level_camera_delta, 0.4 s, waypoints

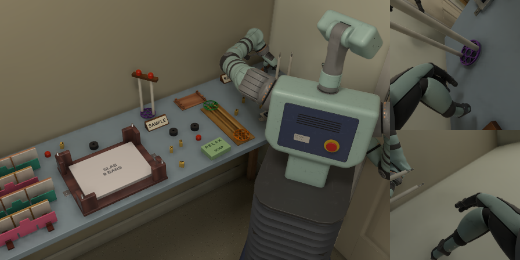R 559 1052 1554, -1 39 92, -15 -91 39, 81, tips 13 -10 103, 18 89 104, 3 90 105. L 375 1180 1766, 14 97 22, -84 0 55, 27, tips 12 -12 104, 13 -66 106, 5 -37 63. Base. Camera 1221, 0 66 75, 100 0 0

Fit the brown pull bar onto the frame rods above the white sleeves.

R500500500500500500500t500500500i500500500m500500500 L469498542535482483501t500500500i499500500m500500500 B500500500
